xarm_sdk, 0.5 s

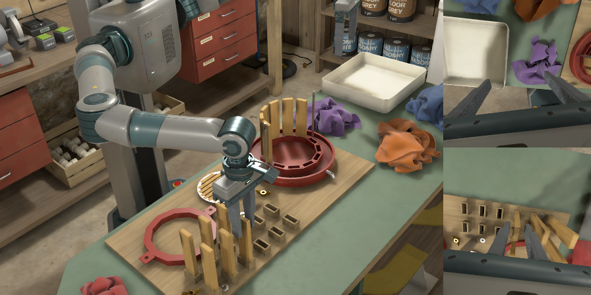R 709 -494 147, -1 0 -100, -25 -97 0, 34. L 666 339 257, 0 0 -100, 0 -100 0, 128. Base. Camera 1143 -1193 967, -46 68 -58, 86 51 -9
right.set_servo_cartesian([709.1, -494.4, 146.5, -179.9, 0.5, -14.2])
right.set_gripper_position(226)
left.set_servo_cartesian([666.5, 339.0, 257.1, 180.0, 0.1, 0.0])
left.set_gripper_position(850)
base.move(0.0, 0.0, 0.0)

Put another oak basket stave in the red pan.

right.set_servo_cartesian([709.3, -493.5, 134.9, -179.7, 0.1, -14.5])
left.set_servo_cartesian([666.1, 339.2, 257.2, 179.9, 0.1, 0.0])
